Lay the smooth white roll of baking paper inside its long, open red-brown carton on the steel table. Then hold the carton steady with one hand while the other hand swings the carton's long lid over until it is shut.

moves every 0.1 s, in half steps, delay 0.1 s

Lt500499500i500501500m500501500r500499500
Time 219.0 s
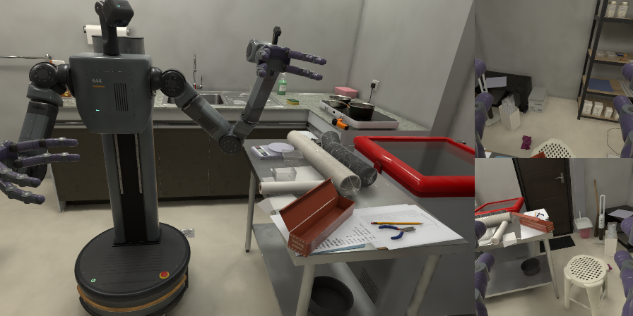C523 R400579409600507503502512401151t522413676i522587676m478587676r478413676e316627501 L542522468529507405405496470151t522588676i522412676m478412676r478588676e503614569

L502504499501498502500t500491500i500509500m500509500r500491500
L506510498502494504500t500488500i500512500m500512500r500488500
L511520495502486510500t500489500i500511500m500511500r500489500
L517532493505480515500t500492500i500511500m500511500r500489500
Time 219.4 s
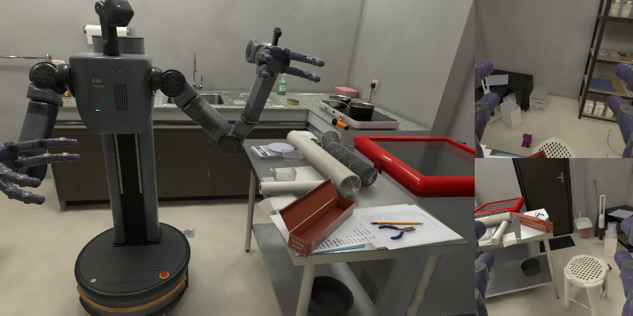C523 R400579409600507503502512401151t522413676i522587676m478587676r478413676e316627501 L543523468532508406406494467136t522578676i522423676m478423676r478578676e503615570

L519540489505474517500t500495500i500511500m500511500r500489500
L521542489506472519500t500495500i500511500m500511500r500489500
L522544490506472519500t500494500i500511500m500511500r500489500
L524544490506470519500t500493500i500511500m500511500r500489500
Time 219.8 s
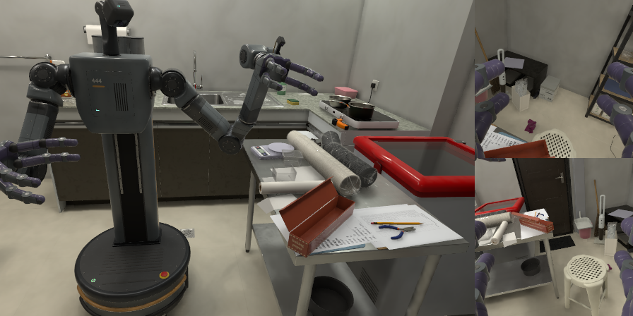C523 R400579409600507503502512401151t522413676i522587676m478587676r478413676e316627501 L549534466550519415417482447113t522569676i522437676m478437676r478563676e503615571

L524544490505470522500t500492500i500511500m500511500r500489500
L524544490505470522500t500492500i500512500m500512500r500488500
L524544490506470519500t500491500i500512500m500512500r500488500e514484487
L523544488506472519500t500491500i500512500m500512500r500488500e515482485
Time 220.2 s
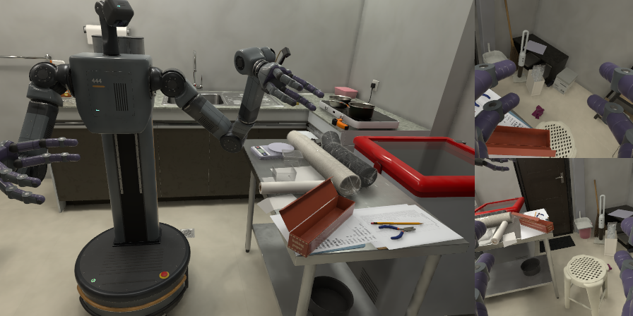C523 R400579409600507503502512401151t522413676i522587676m478587676r478413676e316627501 L554543464562529427433473431092t522560676i522449676m478449676r478551676e505613571

L525544487507472521500t500491500i500512500m500512500r500488500e525470493
L526544489507470521500t500491500i500512500m500512500r500488500e537454504
L526542489507470521500t500489500i500512500m500512500r500488500e542442510
L525542487507472521500t500488500i500512500m500512500r500488500e542436510
